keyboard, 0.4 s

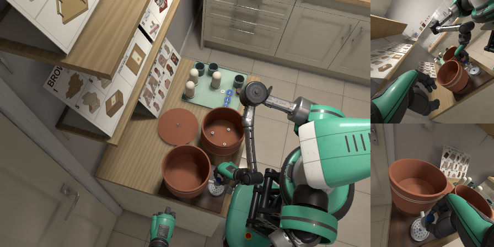R 144 1393 397, -21 97 -14, -58 0 82, 8, tips 16 30 124, 16 62 125, 6 45 63, -10 43 56, -22 42 51. L -69 1168 180, -10 95 29, -25 26 -93, 24, tips 15 -27 124, 24 -66 126, 7 -66 125, -10 -41 66, -22 -39 60. Base. Camera 1556, 0 90 43, 100 0 0

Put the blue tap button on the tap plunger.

R> d1 f7 x8
